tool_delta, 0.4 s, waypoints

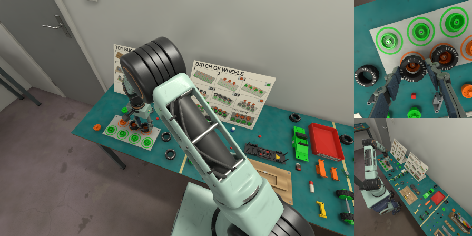R -175 706 438, -1 100 -1, -94 -1 34, 54. Base. Camera 768, 0 82 57, 100 0 0

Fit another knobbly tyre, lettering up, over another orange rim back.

R498499504501500500492 B500500500
